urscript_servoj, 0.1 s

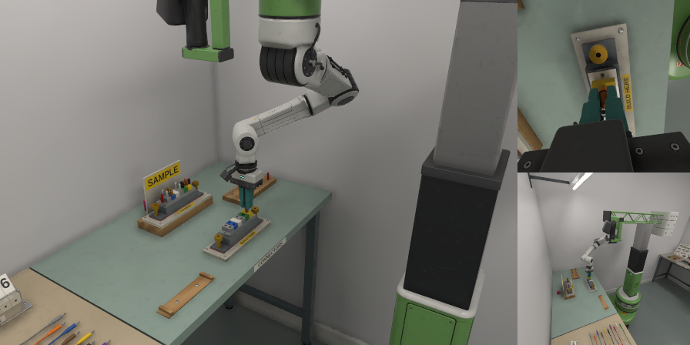R joints 94 71 -130 121 -129 69 -48, 539 -122 901, 0 0 -100, -100 2 0, 10. Torso joints 606. Base. Camera -170 939 1614, 48 -77 -43, -85 -53 -1
servoj([1.6455, 1.2380, -2.2623, 2.1068, -2.2540, 1.2078, -0.8401])
rq_move(228)
set_torso([0.606])
set_base([0.000, 0.000, 0.0000])

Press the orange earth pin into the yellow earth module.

servoj([1.6433, 1.2313, -2.2703, 2.0934, -2.2607, 1.1983, -0.8431])
rq_move(254)
set_base([0.000, 0.000, -0.0001])
